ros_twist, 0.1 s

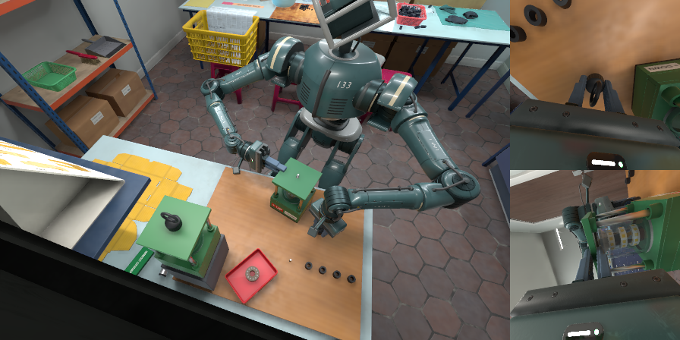R 416 34 194, -4 100 0, 0 0 -100, 9. L 454 232 57, -1 1 -100, -34 -94 0, 31. Base. Camera 823 243 816, -46 -37 -81, -61 79 -1

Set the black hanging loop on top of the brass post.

right_twist: {linear: {x: 0.000, y: 0.000, z: 0.000}, angular: {x: 0.00, y: 0.00, z: 0.00}}
right_gripper: {position: 0.000}
left_twist: {linear: {x: 0.002, y: -0.001, z: 0.235}, angular: {x: 0.00, y: 0.00, z: 0.00}}
left_gripper: {position: 0.020}
cmd_vel: {linear: {x: 0.000, y: 0.000}, angular: {z: 0.00}}
